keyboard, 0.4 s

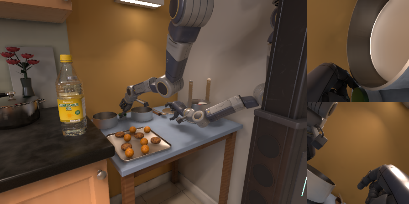R 93 331 996, -45 57 68, -32 -82 47, 46, tips 15 5 124, 15 88 126, 6 44 74, -10 40 66, -22 39 59. L -200 370 1067, -55 84 3, -6 0 -100, 31, tips 15 -14 124, 15 -77 125, 6 -44 72, -10 -40 64, -21 -39 58. Base. Camera 403, 0 26 97, 100 0 0

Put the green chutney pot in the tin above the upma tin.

L> d4 r31 e1 x16 thumb 0 -3 0 index 0 2 0 middle 1 0 -4 ring 0 0 -4 little 0 -1 -2
